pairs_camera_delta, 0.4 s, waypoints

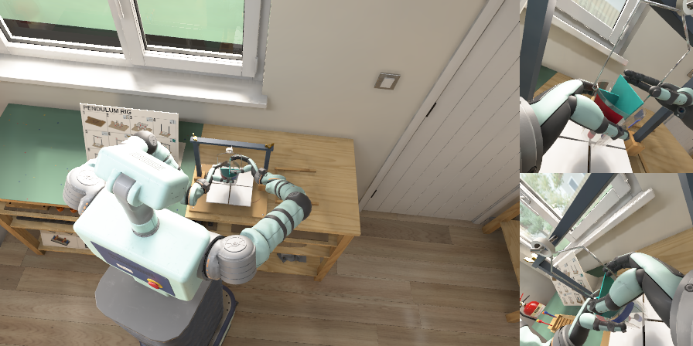R -111 -33 1511, -100 0 4, 2 -73 68, 60, tips 13 3 105, 20 76 105, 8 75 107. L -130 4 1564, 93 1 37, 19 83 -52, 73, tips 15 0 106, 19 -86 104, 5 -84 104. Base. Camera 1486, 7 -53 -84

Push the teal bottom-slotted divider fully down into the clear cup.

R: position x=+2 y=+0 z=+0 rotation rx=+0.1 ry=-0.2 rz=-0.2 grip=-1 thumb thumb_x=+0 thumb_y=+0 thumb_z=+0 index index_x=+0 index_y=+0 index_z=+0 middle middle_x=-2 middle_y=+0 middle_z=-2 | L: position x=+0 y=+0 z=+0 rotation rx=+0.0 ry=+0.2 rz=+0.2 grip=-15 thumb thumb_x=+1 thumb_y=-41 thumb_z=-4 index index_x=+0 index_y=+26 index_z=+2 middle middle_x=+0 middle_y=+24 middle_z=-2 | base forward=+0 left=+0 turn_left=+0.0
